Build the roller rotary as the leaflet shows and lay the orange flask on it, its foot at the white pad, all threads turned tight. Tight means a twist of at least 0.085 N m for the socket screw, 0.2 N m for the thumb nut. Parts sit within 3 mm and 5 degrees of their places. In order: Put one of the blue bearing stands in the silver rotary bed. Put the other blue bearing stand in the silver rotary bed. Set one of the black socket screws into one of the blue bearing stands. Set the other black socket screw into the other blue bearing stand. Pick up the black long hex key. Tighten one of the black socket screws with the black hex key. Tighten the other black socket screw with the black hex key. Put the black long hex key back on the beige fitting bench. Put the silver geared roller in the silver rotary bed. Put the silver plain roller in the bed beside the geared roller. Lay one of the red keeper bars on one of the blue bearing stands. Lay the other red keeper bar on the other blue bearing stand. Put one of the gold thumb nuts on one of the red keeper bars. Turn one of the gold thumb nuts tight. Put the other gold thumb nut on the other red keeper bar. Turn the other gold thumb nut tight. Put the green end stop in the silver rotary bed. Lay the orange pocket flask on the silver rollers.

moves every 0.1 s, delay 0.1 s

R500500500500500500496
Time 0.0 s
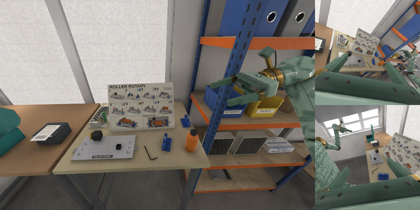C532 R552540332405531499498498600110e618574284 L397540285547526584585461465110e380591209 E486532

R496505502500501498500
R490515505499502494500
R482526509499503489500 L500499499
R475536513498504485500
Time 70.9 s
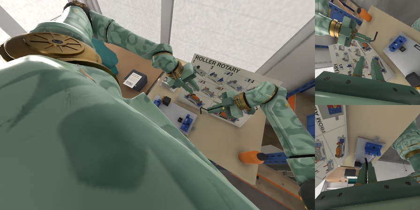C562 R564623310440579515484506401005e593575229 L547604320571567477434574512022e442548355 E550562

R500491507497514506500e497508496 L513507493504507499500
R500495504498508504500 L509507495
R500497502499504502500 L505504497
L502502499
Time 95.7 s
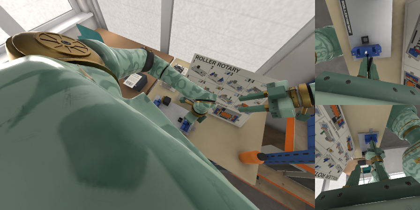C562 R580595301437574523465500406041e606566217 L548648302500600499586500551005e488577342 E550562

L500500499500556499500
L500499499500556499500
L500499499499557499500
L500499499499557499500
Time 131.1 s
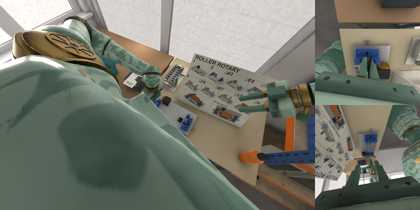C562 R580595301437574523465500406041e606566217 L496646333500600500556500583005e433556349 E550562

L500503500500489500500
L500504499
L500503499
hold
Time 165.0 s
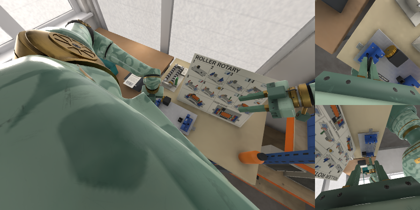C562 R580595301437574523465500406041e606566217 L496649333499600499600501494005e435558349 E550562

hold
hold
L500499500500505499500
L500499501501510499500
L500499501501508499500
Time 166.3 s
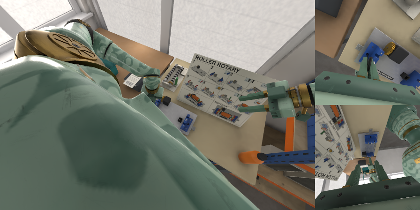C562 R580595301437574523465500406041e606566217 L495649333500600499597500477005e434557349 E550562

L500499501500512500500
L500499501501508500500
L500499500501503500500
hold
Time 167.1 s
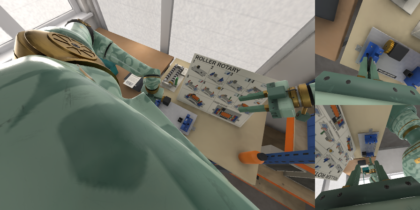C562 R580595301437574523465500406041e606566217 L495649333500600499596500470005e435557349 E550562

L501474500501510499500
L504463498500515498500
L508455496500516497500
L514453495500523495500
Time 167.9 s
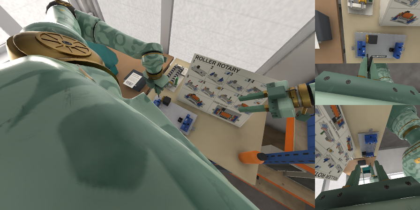C562 R580595301437574523465500406041e606566217 L504619331512599498568490427005e430545350 E550562

L525475493503535490500
L525483493505535489500
L525489493506534489500e510498505
L525494492507533489500e511501505
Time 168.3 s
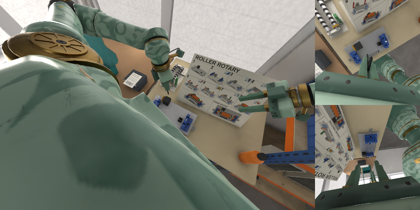C562 R580595301437574523465500406041e606566217 L516607327526596493513489401005e434544352 E550562

L526497492507533488500e510504504
L526499492508533488500
L526499493510532487500
L526499493511532487500
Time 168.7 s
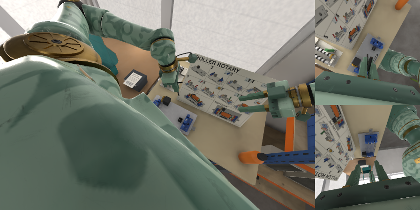C562 R580595301437574523465500406041e606566217 L527606324537592488462503407005e439546354 E550562

L526498493512532487500
L526498492513531486500
L526500492514530485500
L526503492515529485500
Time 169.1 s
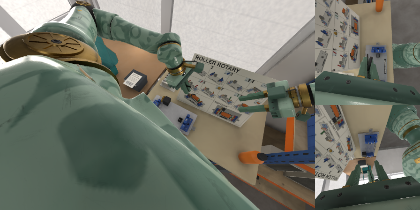C562 R580595301437574523465500406041e606566217 L538606321548587484430526433005e444548355 E550562

R499501501 L526505493516528484500
R493509507 L527509493517528484500
R486519514 L527512493517527484500e517508501
R480529521 L524514493516524484500
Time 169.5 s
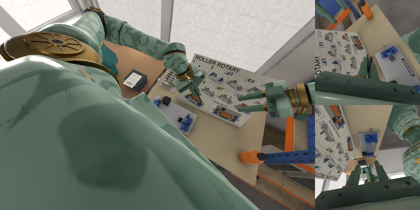C562 R579596302437574523465500406041e605567219 L550608317559578480420555478005e450553356 E550562

R476534525 L521513494515521485500
R478529520 L516511496512516489500
R484521513501500499500 L511508497508511492500
R490513507 L506505497505506495500
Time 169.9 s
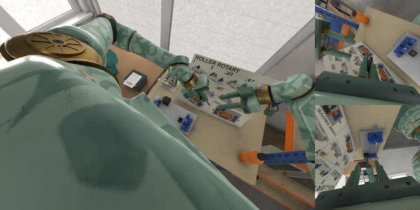C562 R569609311437574523465499406041e597572227 L559614314568569475433572516005e457557355 E550562

R494507503 L503502498503503497500
R497503501
L500500500
hold
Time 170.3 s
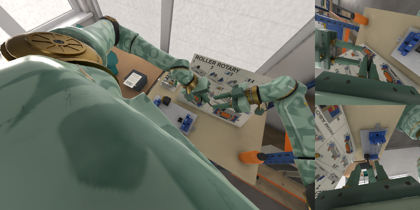C562 R566614314437574523465500406041e594574229 L561615314570567474438575524005e458558355 E550562

hold
hold
R496504500501501500500
R493508500502501500500
R492510500
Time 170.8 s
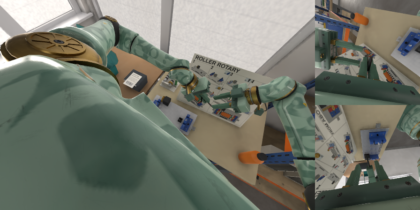C562 R565615314438574525464501407041e593576228 L561615314570567474438575524005e458558355 E550562

R493509501501500499500
R495505501
R498501501
hold
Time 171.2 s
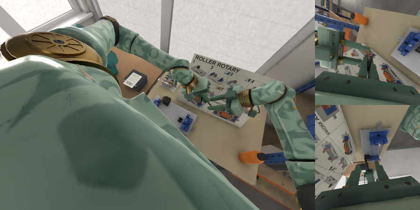C562 R563618314438574526464502407041e592577228 L561615314570567474438575524005e458558355 E550562

hold
R500500499500500500460
hold
hold
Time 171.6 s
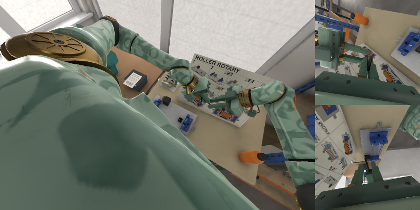C562 R563618314438574526464502407008e592577228 L561615314570567474438575524005e458558355 E550562

R500499500
hold
hold
L500500500500500500518
hold
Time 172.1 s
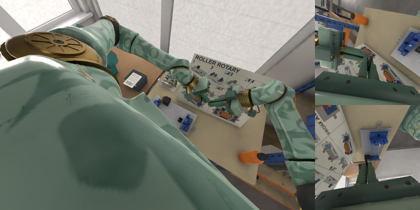C562 R563618314438574526464503407005e592577228 L561615314570567474438575524005e458558355 E550562

hold
hold
hold
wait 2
R506508495501497499500 L493493502
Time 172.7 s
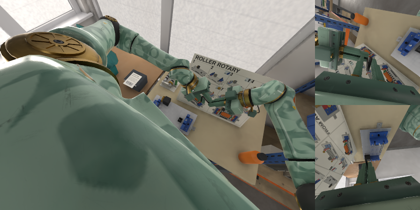C562 R563618314438574526464502407005e592577228 L561616314570567474438575524023e458558355 E550562

R511517490502493497500 L486486504
R508521486504484493500 L481482506
R501522484505475489500 L480482506
R498522483506470487500 L484485505
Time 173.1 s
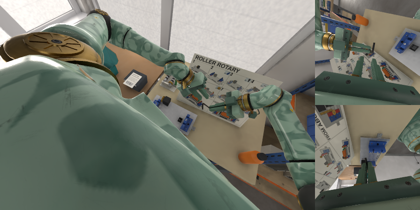C562 R566626310440578518482509402005e593577228 L555609316570567474438575524023e452554356 E550562

R498522482507469486500 L489489504
R498522482507469486500 L494493502
R499522483507469486500 L496496501
R498522483507468487500
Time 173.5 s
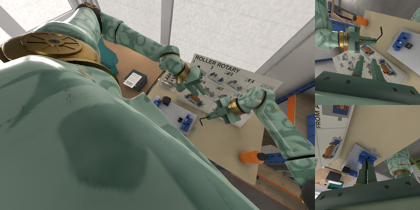C562 R565636302453588502531519407005e593574230 L550605318570567474438575524023e446549356 E550562

R498522484507468487500e499502500
R499521485507469486500
R499521485507469486500
R499521485507469486500
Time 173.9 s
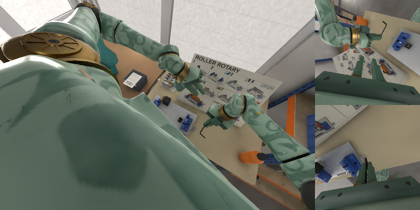C562 R564646295474596495574517435005e593574230 L550605318570567474438575524023e446549355 E550562

R499521486506469487500
R499521487506472488500
R499522489506476489500
R500521493504484493500
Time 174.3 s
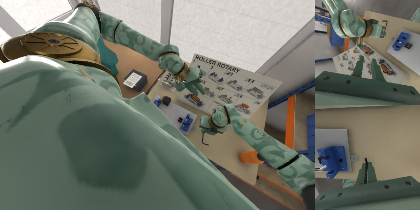C562 R563656289495600498597504475005e594574229 L550605318570567474438575524023e446549355 E550562

R499518497501493497500
R500512499500498499500
R500507500
R500503500
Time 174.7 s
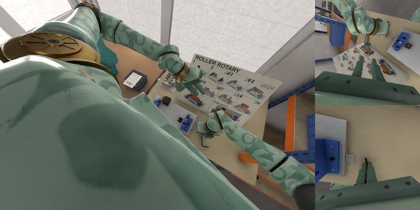C562 R563663288500600500599500486005e591578228 L550605318570567474438575524023e446549355 E550562

hold
hold
R500501500
R500503500
R500504499
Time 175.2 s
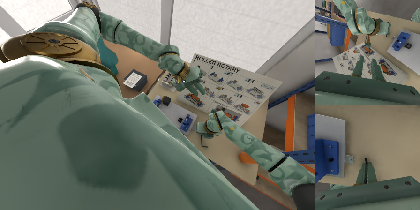C562 R563664288500600500599500486005e591578228 L550605318570567474438575524023e446549355 E550562

R500505499
R500505499
R500500500
hold
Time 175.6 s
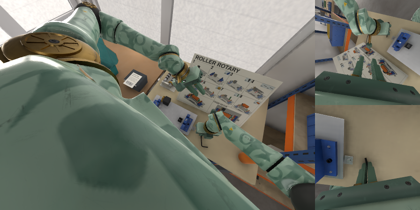C562 R563665288500600500599500485005e591579229 L550605318570567474438575524023e446549356 E550562

hold
hold
hold
hold
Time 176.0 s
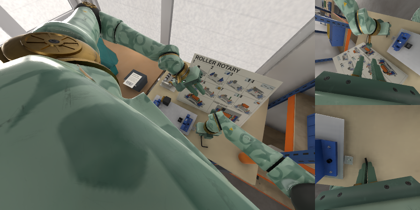C562 R563665288500600500599500485005e591579228 L550605318570567474438575524023e446549356 E550562

R500500499500500500511
R500499499
hold
hold
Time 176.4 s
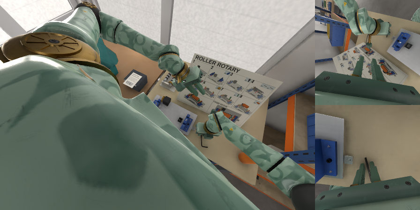C562 R563665288500600500599500486016e591579228 L550605318570567474438575524023e446549355 E550562

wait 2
R500487500 L495497511497494501515
R502475498501500500500 L489493525493487501500
R513467493504501499500 L483490538489480501500
R524465486508502498500 L479488547486475502500
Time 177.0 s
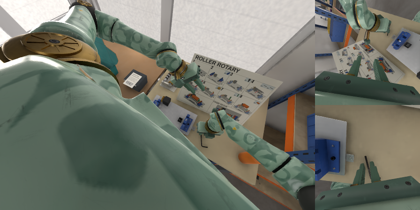C562 R564659288500600501599500486016e594576227 L548604323572566477435575514038e441547355 E550562

R534466479511503498500 L479488551484471503500
R541469475512503498500 L482490551482469503500
R544470475513503498500 L485493549482469503500
R544470475513503497500 L487495546483469503500
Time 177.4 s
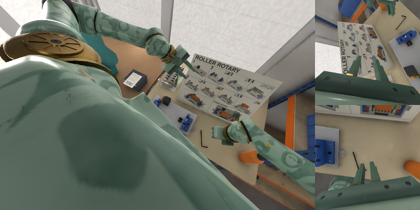C562 R578645280504599516598499482016e608567210 L540599345575566493436570468038e429542350 E550562

R544470474513503497500 L490497543483468503500
R543471474513503497500 L493498539483468503500
R540473476512503497500 L495500537483469503500
R536475478511503498500 L496501536483469503500
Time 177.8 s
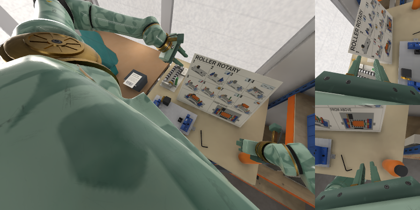C562 R597631269509593535597499477016e615560184 L536598364571570510459552425038e427540350 E550562

R527481484508502499500 L495501536482468503500
R518488489506502499500 L494501535482468503500
R511493494 L496504534483469503500e518501508
R507496496502500499500 L497509532483469503500
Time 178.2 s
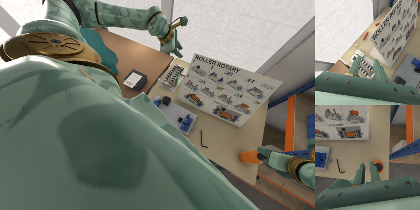C562 R609623262513587547596500473016e614555168 L533598380559578521500526404038e431541352 E550562

R504498498 L499518529483468503500
L502529525483469504500
L506542520483471504500
L510553515484472503500
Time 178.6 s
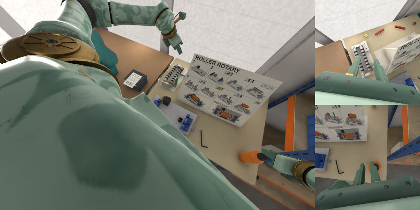C562 R611622261514586548596500473016e613554165 L533606394544587524544502410038e442545355 E550562

L512558510487475503500
L512558506489478503500
L511556503490481502500
L510551502492484501500
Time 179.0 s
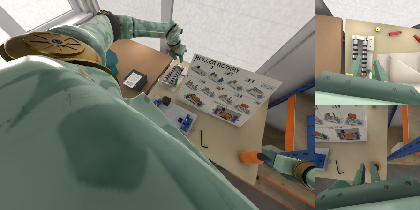C562 R611622261514586548596500473016e613554165 L538630399531593519575488435038e460556356 E550562

L506538501495490501500
L502526500498496501500
L500516500
L500508500
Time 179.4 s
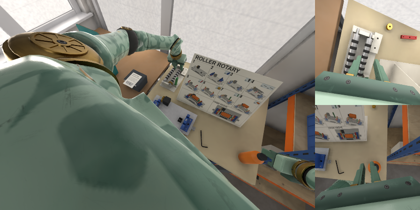C562 R611622261514586548596500473016e613554165 L541648400527595515585484450038e474566351 E550562

L501503499
hold
hold
L499500500
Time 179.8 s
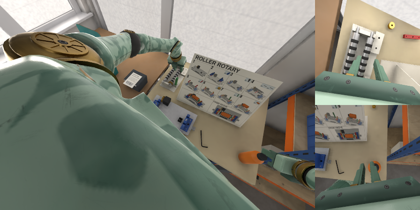C562 R611622261514586548596500473016e613554165 L541650400527595515585484449038e474567351 E550562

hold
hold
hold
L500511500500502500500
L501522501500504499500
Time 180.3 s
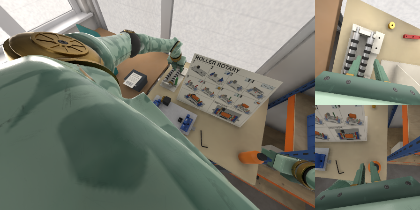C562 R611622261514586548596500473016e613554165 L541650400527595515585484449038e474567351 E550562

L501525500500504499500
L500521500
L499513500
L500504500
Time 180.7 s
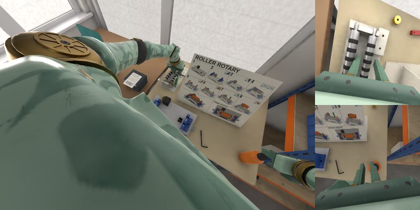C562 R611622261514587548596500473016e613554165 L541660400528595513582483445038e483573346 E550562

R499499500
hold
L500499500500500500463
hold
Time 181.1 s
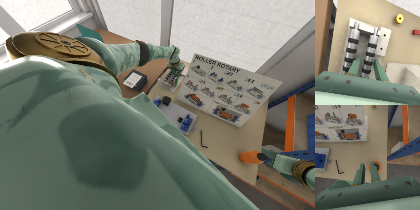C562 R610622261514586548596500473016e613554165 L542661400528595514582483445037e483573346 E550562

hold
hold
hold
hold
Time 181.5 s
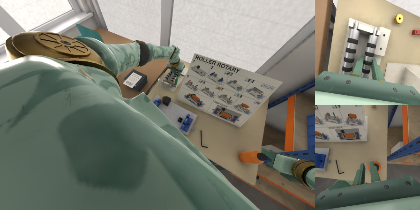C562 R610622261514586548596500473016e613554165 L542661400528595514582483445023e483573346 E550562

hold
hold
L499499500
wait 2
L499485500
L499470501500501500500
L495456502500504500500
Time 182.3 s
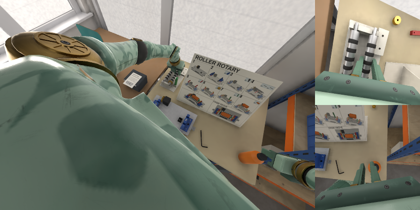C562 R610622261513586548596500473016e613554165 L541655400528595514582484445023e478570349 E550562

L491448503500507500500
L485443506499511500500
L479442507499516500500
L473443501500522500500
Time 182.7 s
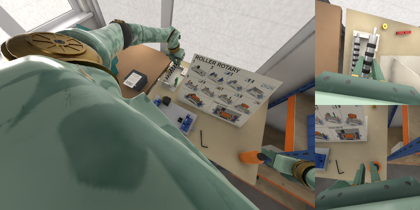C562 R610622261513586548596500473016e613554165 L536635402529595510574484435023e467560355 E550562

L469447490500527500500
L467461472499531500500
L467476455499534500500
L469488445499535500500
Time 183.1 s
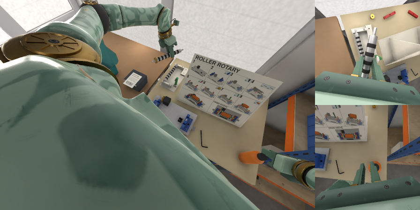C562 R610622261513586548596500473016e613554165 L522617395530595498542485410023e450548356 E550562

L472497440499534500500
L479504437499532500500
L486509436499530501500
L497515437499527501500
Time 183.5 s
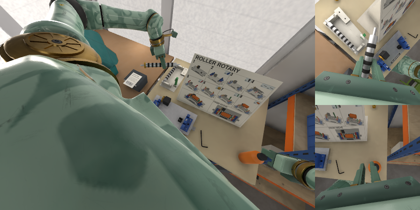C562 R610622261514586548596500473016e613554165 L512617369526595484495485401023e433543352 E550562

L507520440499522500500
L516524443499517500500
L523527447499514501500e528518508
L527528449500512501500
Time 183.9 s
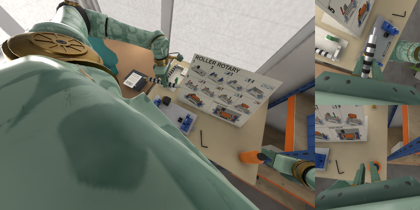C562 R610622261514586548596500473016e613554165 L517628341518595475463483409023e439549353 E550562

L527527451500511500500
L525528454500510500500
L522528460500508500500
L514525474500505499500
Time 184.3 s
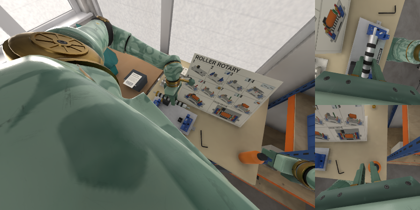C562 R610622261514586548596500473016e613554165 L528640321514595473449483416023e455561354 E550562

L506522488500502499500
L501515497500501500500
L499508499
hold
